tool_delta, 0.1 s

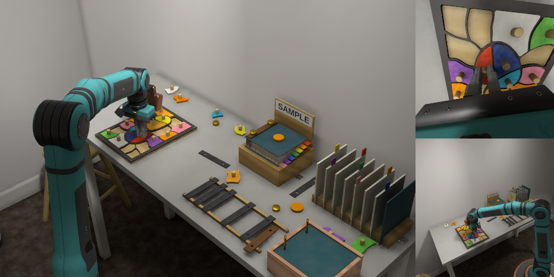R -285 1179 1695, 0 100 0, -87 0 50, 12. Base. Camera 1212, -2 58 81, 100 4 0

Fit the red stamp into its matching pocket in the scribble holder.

R500500501500500500514 B500500500
